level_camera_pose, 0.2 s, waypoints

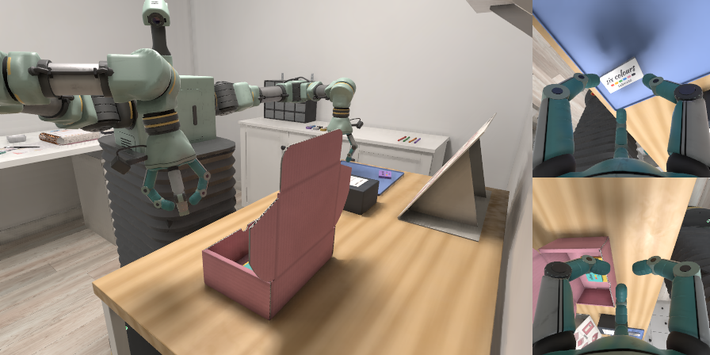R -154 254 538, 16 99 -2, -32 7 95, 35, tips 0 -25 133, 22 13 133, -22 13 133. L 271 314 1139, 0 100 0, 80 0 -60, 69, tips 0 42 147, 37 -21 146, -37 -21 146. Base. Camera 396, 0 33 94, 100 -1 0
R461563385516599498468507595035t500500500i500500500m500500500 L568578535500600500580500440069t500500500i500500500m500500500 B500500500

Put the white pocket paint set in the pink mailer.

R461563385516599498468507595034t500499500i501500500 L568581534500600500580500440071t500502500i502499500m499499500
